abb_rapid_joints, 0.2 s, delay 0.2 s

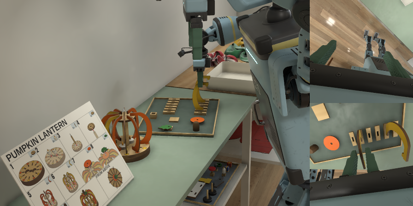R joints 100 112 -97 117 -94 79 -164, 233 -575 142, -1 0 -100, -19 -98 1, 20. L joints 6 135 45 104 -38 102 -138, 322 288 531, 0 0 -100, 0 -100 0, 110. Torso joints 486. Base. Camera 407 1362 812, 1 -93 -36, -100 0 -5
T_ROB_R: MoveAbsJ [99.9,111.9,-96.9,116.9,-93.7,79.5,-163.7], vmax, fine, tool0;
T_ROB_R: g_MoveTo 19.5;
T_ROB_L: MoveAbsJ [6.2,135.2,44.9,103.7,-38.0,101.8,-138.2], vmax, fine, tool0;
T_ROB_L: g_MoveTo 110.0;
Set_torso [485.7];
Set_base [0.0,0.0,0.0];

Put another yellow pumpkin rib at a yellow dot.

T_ROB_R: MoveAbsJ [99.7,111.8,-97.2,116.9,-93.9,79.1,-163.6], vmax, fine, tool0;
Set_base [-0.1,-0.1,0.0];
